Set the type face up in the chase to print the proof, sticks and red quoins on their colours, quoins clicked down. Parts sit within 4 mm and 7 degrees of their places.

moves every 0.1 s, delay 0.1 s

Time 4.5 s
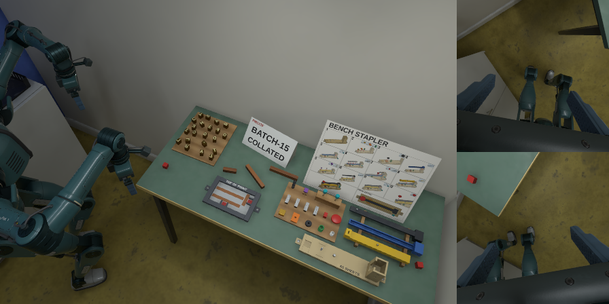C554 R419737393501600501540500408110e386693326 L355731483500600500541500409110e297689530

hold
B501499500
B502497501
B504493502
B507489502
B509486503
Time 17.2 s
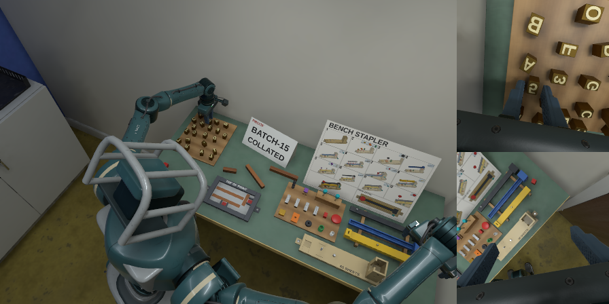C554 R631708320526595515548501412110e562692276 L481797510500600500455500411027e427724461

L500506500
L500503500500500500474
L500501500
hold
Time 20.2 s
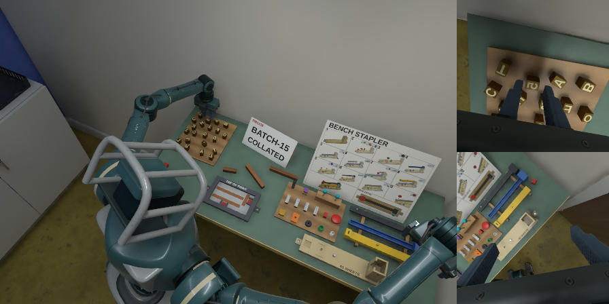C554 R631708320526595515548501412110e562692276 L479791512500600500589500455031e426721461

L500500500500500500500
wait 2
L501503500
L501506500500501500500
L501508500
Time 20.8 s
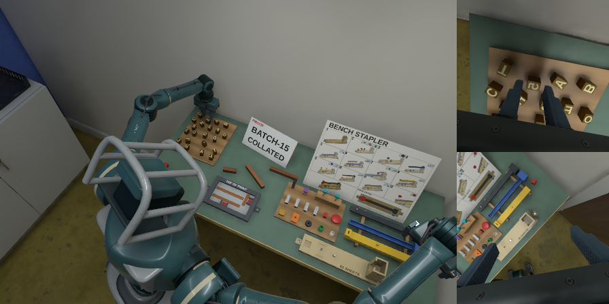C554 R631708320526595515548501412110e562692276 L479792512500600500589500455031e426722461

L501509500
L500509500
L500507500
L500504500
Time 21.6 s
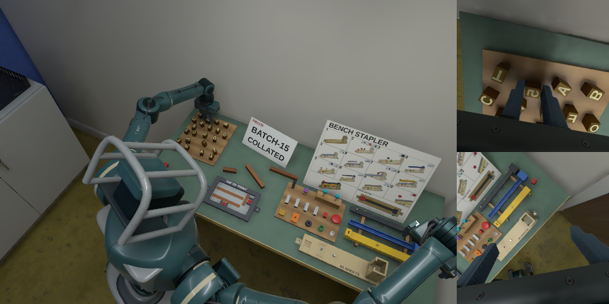C554 R631708320526595515548501412110e562692276 L479797512500600500589500454022e427724460

L500499500
L500493500
L500486499e497490501
L501477491500504500500e490485502
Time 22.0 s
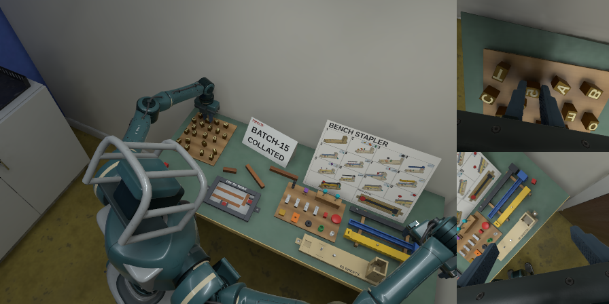C554 R631708320526595515548501412110e562692276 L479794512500600500589500454021e427722461

L503474481500509500500e482483501
L506480465500517500500e476486501
L509491450500525500500e475489500
L511498439500530500500e480492500
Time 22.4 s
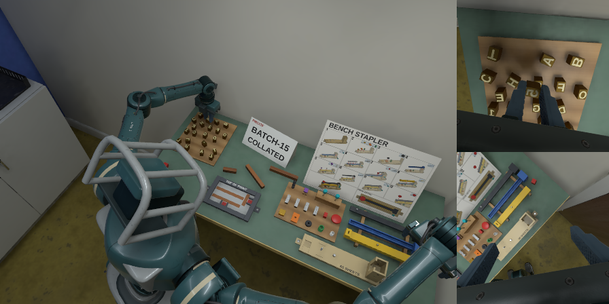C554 R631708320526595515548501412110e562692276 L481786502500600501579500439021e420717461

L513499434499533500500
L513500432499534500500
L513500431500534500500
L513500430500534500500
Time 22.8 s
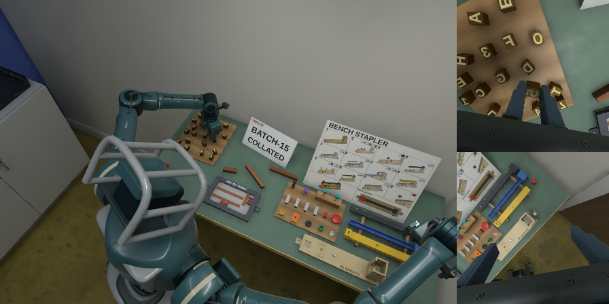C554 R631708320526595515548501412110e562692276 L487786471501600501537500407021e413714461

L513501431500534501500e515495500
L513501431499534501500
L512501432499534501500
L511503436500532500500
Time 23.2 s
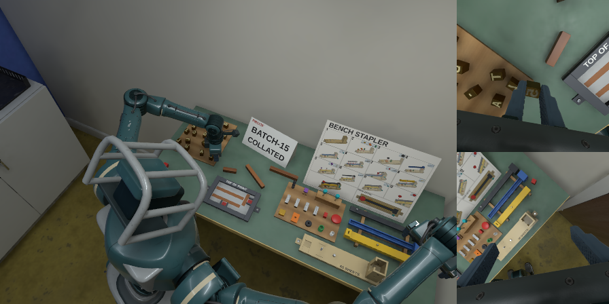C554 R631708320526595515548501412110e562692276 L492786442500600500489500401021e421713461

L510504444500528500500
L508504458499521500500e527498496
L505504473499513500500
L503502488500506500500
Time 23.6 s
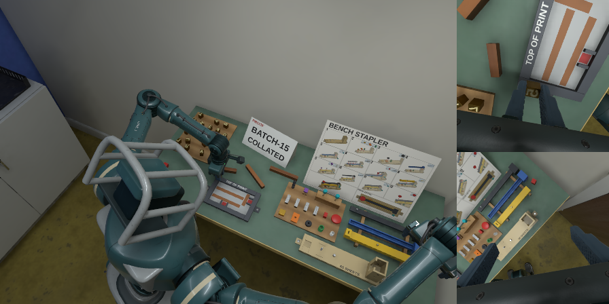C554 R631708320526595515548501412110e562692276 L496787425500600500460500408021e430713460

L501501496500502500500
hold
hold
L500502501
L500505502
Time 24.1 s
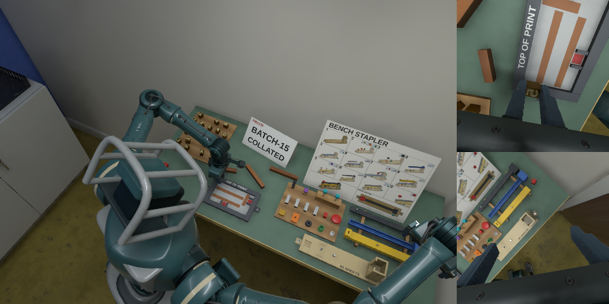C554 R631708320526595515548501412110e562692276 L496788423500600500457500410021e433713459

L500510502
L501513502
L500515502
L499515503
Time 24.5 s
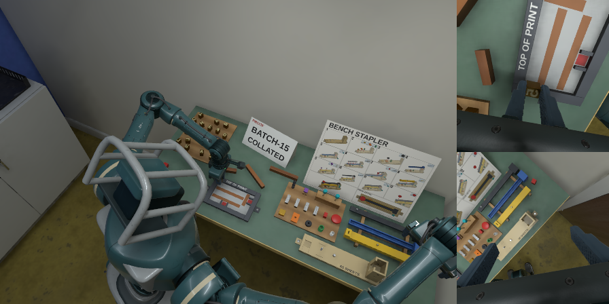C554 R631708320526595515548501412110e562692276 L496792423500600500457500410021e433716460

L499512502
L499507502
L500503501
L500501501
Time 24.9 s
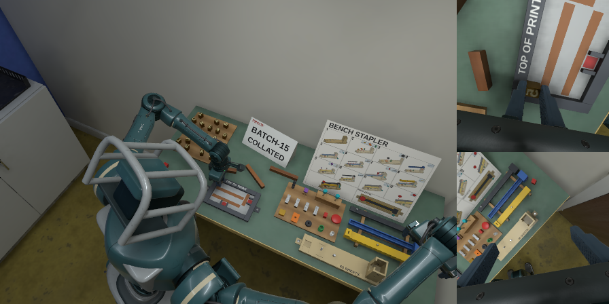C554 R631708320526595515548501412110e562692276 L496797424500600500457500410021e433718460

hold
hold
L500501501500500500510
L500501501500500500506
hold
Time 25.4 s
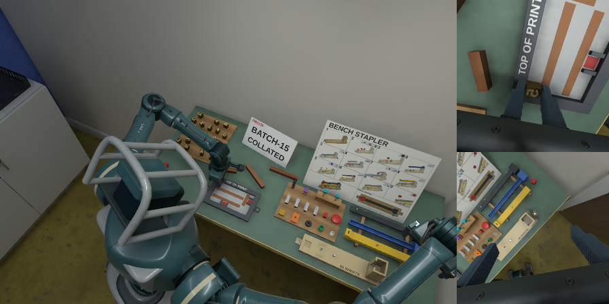C554 R631708320526595515548501412110e562692276 L496797424500600500457500410027e433718460

hold
L500496500
L499489501
L495483508
L488481518500501500500
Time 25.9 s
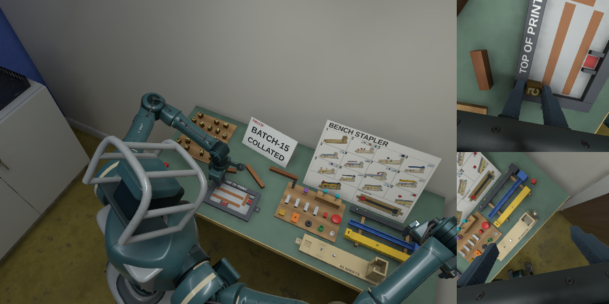C554 R631708320526595515548501412110e562692276 L496794425500600500457500410027e431716460

L480485533500501500507
L473492546500501500500e456495502
L468499555500501500500e450498500
L465500558500502500500e450502497
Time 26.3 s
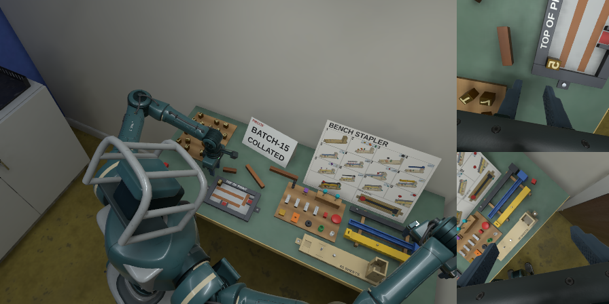C554 R631708320526595515548501412110e562692276 L487789440500600500455500410034e413714461

L464500559e455502494
L465501558501502500500
L466501558
L464500560500502500500
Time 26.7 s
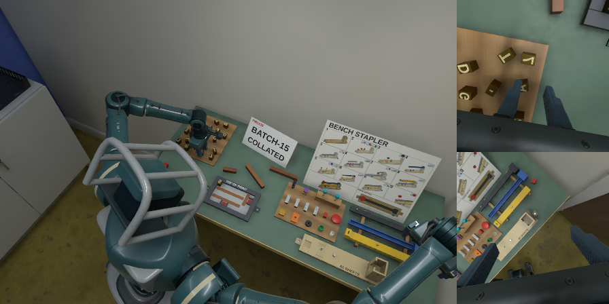C554 R631708320526595515548501412110e562693277 L472789465501600500453500412034e396716458

L466502556e482503495
L469504552e490501497
L476505541501501501500e497500499
L483506528
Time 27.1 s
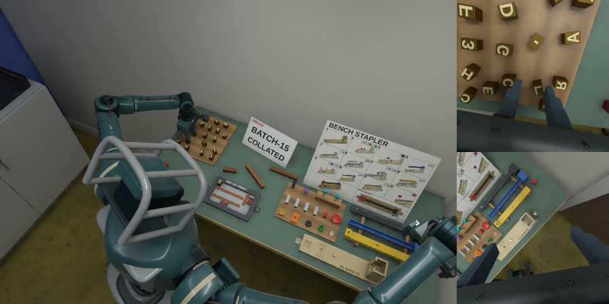C554 R631708320526595515548501412110e562692276 L458790487500600499452499412034e391717456

L492503515501501500500
hold
L500500501
hold
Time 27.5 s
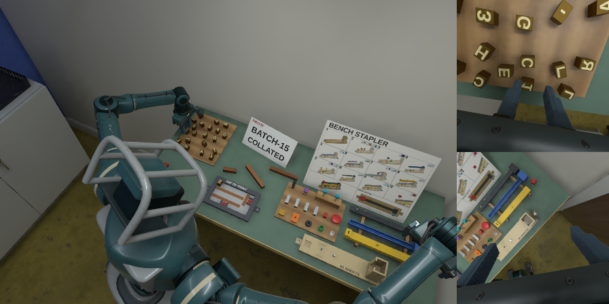C554 R631708320526595515548501412110e562692276 L454791493500600500451500413034e391717456

hold
L501500504500500500491
L502501508
L502503507
L501505502
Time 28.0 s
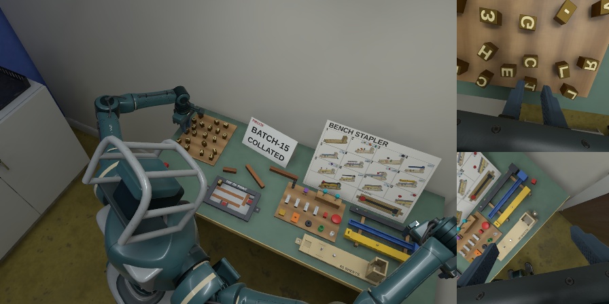C554 R631708320526595515548501412110e562692276 L455792495500600500451500413025e392718457

L500507500
L500509500
L500509500
L500507500500499500475
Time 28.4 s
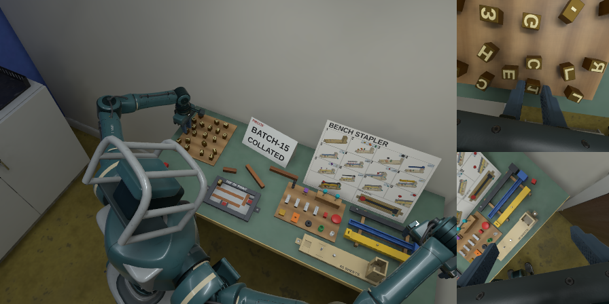C554 R631708320526595515548501412110e562692276 L455795495500600500451500413025e393718457

L500504500
L500502500
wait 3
L500501500
L500495500
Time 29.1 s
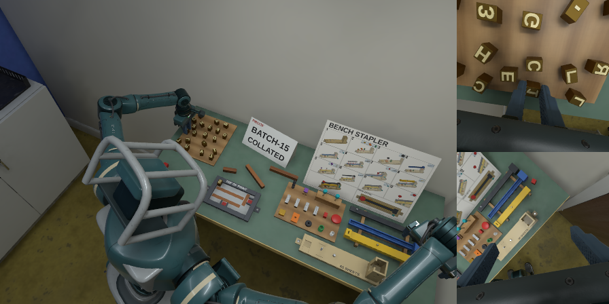C554 R631708320526595515548501412110e562692276 L455796495500600500452500412021e394719457

L500488499
L504478492
L510473483
L519479469
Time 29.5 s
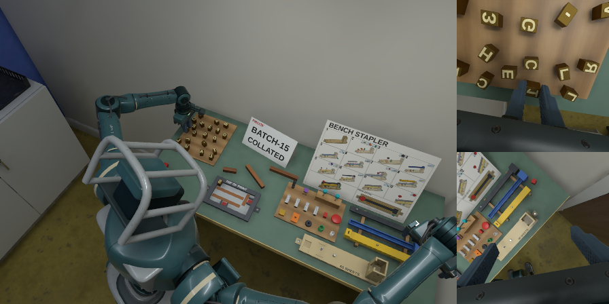C554 R631708320526595515548501412110e562692276 L457788492500600500452500412021e392717456

L526490457500499500500e507494502
L532497447e513494504
L536499442499499500500e521494506
L536500441499499500500
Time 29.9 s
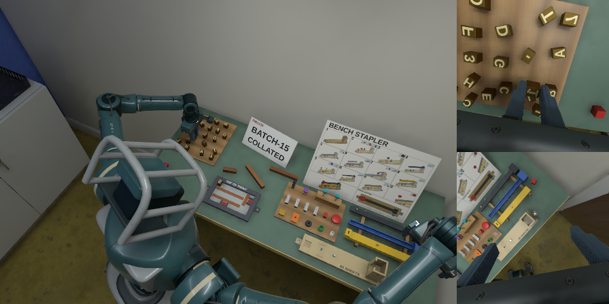C554 R631708320526595515548501412110e562692276 L470786471500600500453500412021e397715458

L536500441500498500500
L536501441
L536501440499499500500e545494505
L536501441499499500500
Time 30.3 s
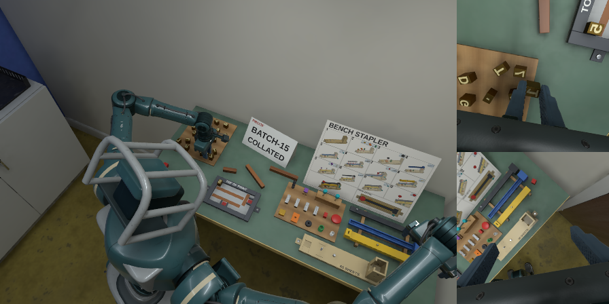C554 R631708320526595515548500412110e562692276 L485786447500600500455500411021e412713461

L535503442500498500500
L531507449
L526509459
L517507473e528501495
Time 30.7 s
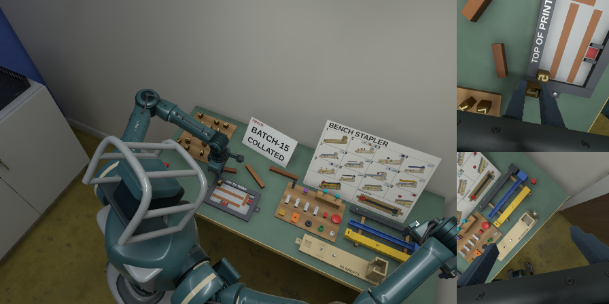C554 R631708320526595515548501412110e562692276 L496788427500600501456501410021e429713460

L509505486
L503502495
hold
hold
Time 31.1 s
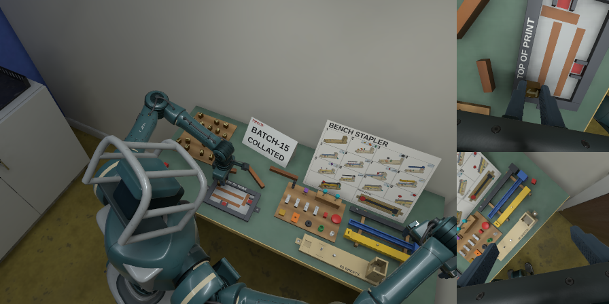C554 R631708320526595515548501412110e562692276 L500790421500600500456500410021e437714459

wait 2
L500502501
L500504501
L500507501
L500510500
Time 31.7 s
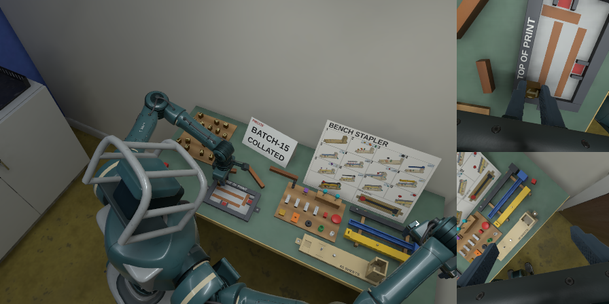C554 R631708320526595515548501412110e562692276 L500791422500600500456500410021e437715459

L500512501
L499512502
L499509503
L499506502
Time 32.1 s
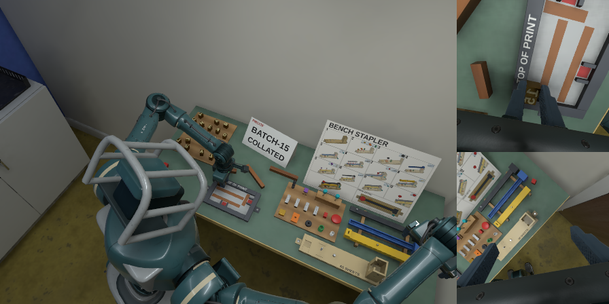C554 R631708320526595515548501412110e562692276 L500796422500600500456500410021e438717459

L500502501500499500500
hold
hold
L500501501500500500510
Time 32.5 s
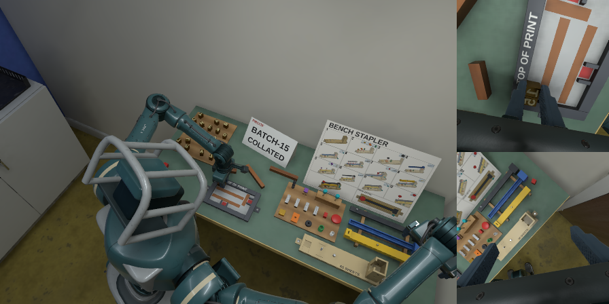C554 R631708320526595515548501412110e562692276 L500796422500600500457500410021e437717459

L500501501500500500506
hold
hold
L500498500
L500493501
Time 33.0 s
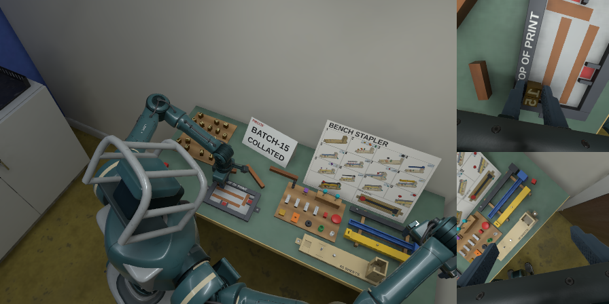C554 R631708320526595515548501412110e562692276 L500797422500600500457500410027e437717459

L499487503500498500500
L494483513500492500500
L489483525500485500507
L483488541500475500500e466492505
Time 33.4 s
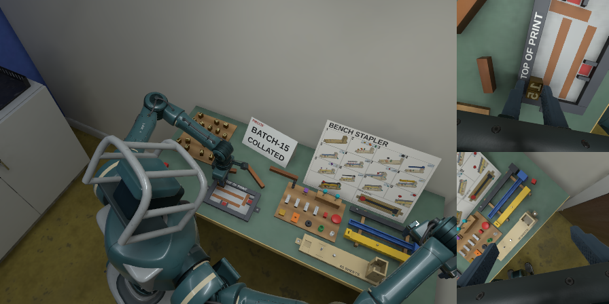C554 R631708320526595515548501412110e562692276 L498791426500600500464500407027e432715460

L478496553500468500500e461496504
L475500560500463500500e457502503
L474501562500462500500e461504501
Re500501501 L474501563500461500500e467502499
